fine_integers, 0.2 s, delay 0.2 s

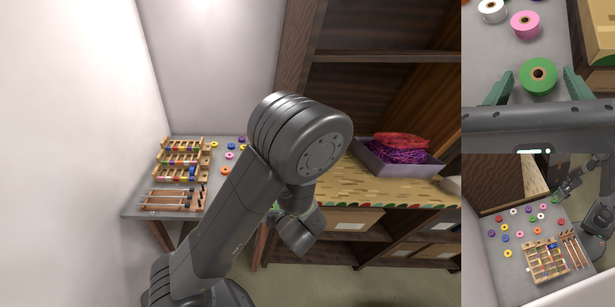R 124 -423 20, 70 -42 -58, -51 -86 0, 73. Base. Camera -99 -51 618, 66 -45 -60, -56 -83 0
12430,-42272,1967,25009,-6852,12943,7283,0,0,0

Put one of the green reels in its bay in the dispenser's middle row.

12406,-42281,1223,25001,-6857,12959,5183,-8,-3,-1
